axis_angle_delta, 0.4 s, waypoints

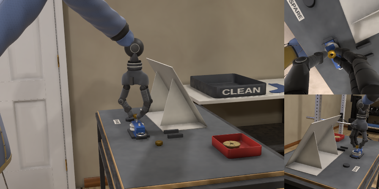R 699 115 101, 0 0 -100, 95 -31 0, 18, tips 0 -23 176, 15 17 178, -15 16 178. Camera 721 -1333 464, 0 98 -20, 100 -1 -3

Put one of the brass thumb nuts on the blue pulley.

position: 0.1 0.0 -0.8; gripper: 0.3; thumb: 0.0 0.4 -0.1; index: 0.0 -0.5 -0.2; middle: 0.0 -0.2 -0.1
